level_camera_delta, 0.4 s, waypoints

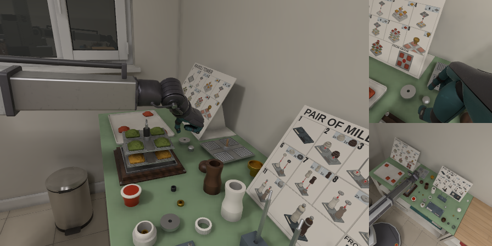R 20 351 754, -23 89 40, 90 3 44, 19, tips 15 21 122, 15 74 123, 6 36 87, -9 32 78, -19 32 71. Base. Camera 452, 2 40 92, 100 -4 0

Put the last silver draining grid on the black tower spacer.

R500500499500499500499t500500500i500500500m500500500r500500499l501500500 B535495500
